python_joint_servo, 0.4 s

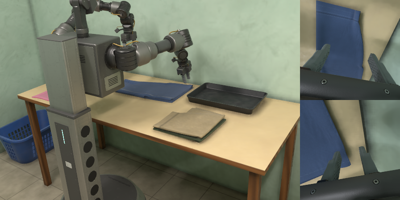R joints 94 17 -114 64 -59 -1 -130, 711 -212 52, 32 0 -95, 95 0 32, 38. L joints 124 12 -118 89 -70 33 75, 557 128 251, 1 0 -100, 100 0 1, 80. Torso joints 660. Base. Camera -1066 -1250 797, 73 56 -39, 58 -81 -6
right.servo_j([1.645, 0.300, -1.990, 1.120, -1.027, -0.009, -2.272])
right.gripper.move(0.038)
left.servo_j([2.164, 0.204, -2.065, 1.553, -1.218, 0.581, 1.305])
left.gripper.move(0.080)
torso.move(0.660)
base.move(0.000, 0.000, 0.000)

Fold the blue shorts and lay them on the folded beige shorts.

right.servo_j([1.694, 0.297, -1.971, 1.148, -1.119, 0.047, -2.231])
right.gripper.move(0.046)
